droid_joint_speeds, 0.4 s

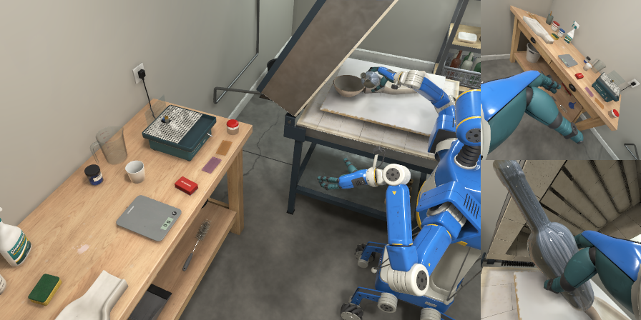R joints -1 79 41 132 -133 88 -113, 475 -462 200, 57 -10 -81, 62 -60 51, 65, tips 16 7 124, 21 87 125, 4 89 125. L joints 36 81 17 131 75 -91 136, 495 280 272, 68 -63 -37, -55 -77 32, 96, tips 15 12 123, 21 -106 124, 4 -106 125. Torso joints 444. Base. Camera 408 1276 1245, 30 -66 -69, -92 -40 -2

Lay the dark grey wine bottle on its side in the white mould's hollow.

[-0.06, -0.04, 0.08, -0.06, 0.02, 0.03, -0.11, 0.48, 0.000, 0.000, 0.000, 0.000, 0.000, 0.000, 0.000, 0.000, 0.000, 0.00, 0.00, 0.00, 0.00, 0.00, 0.00, 0.00, 0.00, 0.000, 0.000, 0.000, 0.000, 0.000, 0.000, 0.000, 0.000, 0.000, 0.000, 0.000, 0.000, 0.000]
